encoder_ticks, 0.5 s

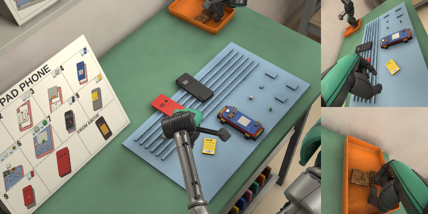R joints 79 31 -96 48 46 -46 70, 710 -321 8, 11 -5 -99, 88 -46 12, 5, tips 17 33 106, 18 62 108, 6 43 73, -10 41 64, -21 39 59. L joints 29 67 -32 120 86 -62 -29, 407 193 90, 0 -1 -100, -42 91 -1, 13, tips 15 -27 124, 15 -67 125, 6 -44 75, -10 -40 66, -21 -39 60. Torso joints 299. Base. Camera -29 835 1180, 41 -48 -78, -77 -64 -1
2942,2398,958,2596,2568,1527,2841,5,17,33,106,18,62,108,6,43,73,-10,41,64,-21,39,59,2377,2810,1678,3408,3032,1342,1717,13,15,-27,124,15,-67,125,6,-44,75,-10,-40,66,-21,-39,60,299,0,0,2048

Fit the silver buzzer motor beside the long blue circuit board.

2966,2425,968,2645,2572,1492,2833,4,18,33,106,18,61,108,6,44,74,-10,40,66,-21,39,59,2377,2810,1678,3408,3032,1342,1716,13,15,-28,124,15,-67,126,6,-44,75,-10,-40,66,-21,-39,60,299,0,0,2048
